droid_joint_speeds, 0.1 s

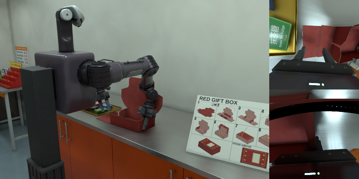R joints 93 5 -130 61 -72 42 139, 473 -98 25, -44 -2 -90, 6 -100 -1, 9. L joints 96 61 -116 96 -56 17 129, 487 268 60, 2 -34 -94, 5 -94 34, 60. Torso joints 834. Base. Camera -594 -1089 620, 69 68 -24, 70 -72 -2

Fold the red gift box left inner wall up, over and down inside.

[0.00, 0.01, 0.00, 0.00, 0.00, 0.00, 0.00, 1.00, -0.17, -0.24, 0.10, 0.05, 0.12, -0.16, 0.27, 0.45, 0.000, 0.000, 0.000, 0.00]
